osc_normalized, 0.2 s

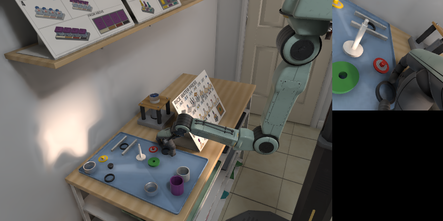R 548 147 18, 0 0 -100, 96 -29 0, 24, tips 22 26 129, 23 86 130, 8 52 83, -13 49 74. Base. Camera -70 902 877, 53 -66 -53, -80 -59 -6

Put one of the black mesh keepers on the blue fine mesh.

[-0.003, 0.001, 0.043, 0.000, 0.000, 0.000, 0.83, 0.000, 0.000, 0.000, 0.000, 0.000, 0.000, 0.006, 0.002, -0.015, 0.000, 0.000, -0.008, 0.000, 0.000, 0.000]
